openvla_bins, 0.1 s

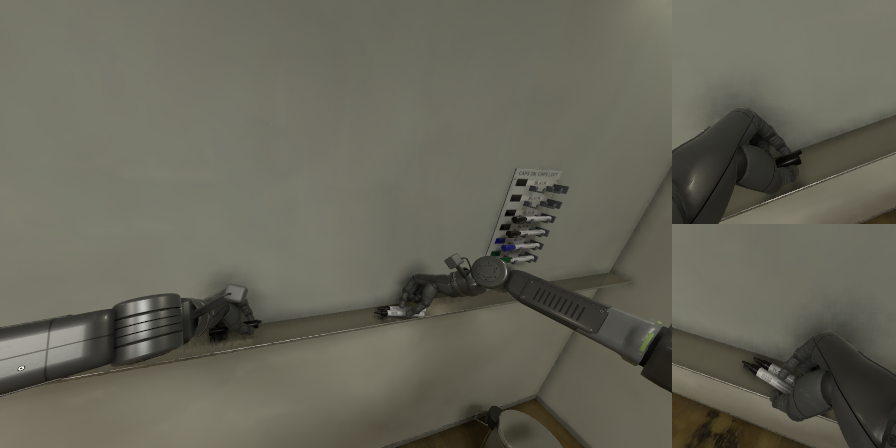R 186 222 592, -57 81 14, -28 -35 89, 6, tips 15 31 124, 16 61 125, 6 43 73, -10 40 65, -21 40 59. L -187 212 481, 32 74 59, 26 53 -81, 5, tips 16 -32 125, 15 -60 126, 7 -44 67, -10 -41 59, -21 -40 54. Base. Head -17 6. Camera 1232, 8 -93 -35

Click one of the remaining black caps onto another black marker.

128 129 129 129 128 128 24 128 128 128 128 128 128 128 128 128 128 128 128 128 128 128 128 128 128 128 128 128 0 128 128 128 128 128 128 128 128 128 128 128 128 128 128 128 128 128 128 128 128
